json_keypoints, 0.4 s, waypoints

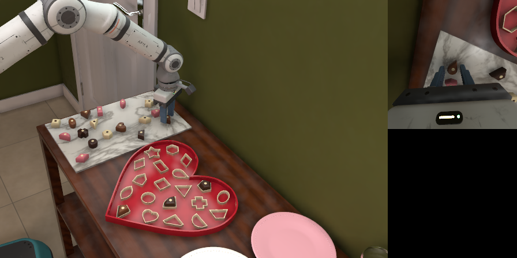R 721 79 810, 1 0 -100, -79 -61 -1, 38. Base. Camera 270 -938 1657, 38 68 -63, 90 -43 8
{"arm": {"points": [720.0, 78.7, 930.4, 744.0, 96.2, 810.6, 698.1, 60.9, 810.3]}, "base": [0.0, 0.0, 0.000]}

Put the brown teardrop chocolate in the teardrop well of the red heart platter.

{"arm": {"points": [719.9, 78.7, 930.5, 737.9, 91.7, 810.6, 703.9, 65.5, 810.4]}, "base": [-0.1, 0.0, 0.000]}
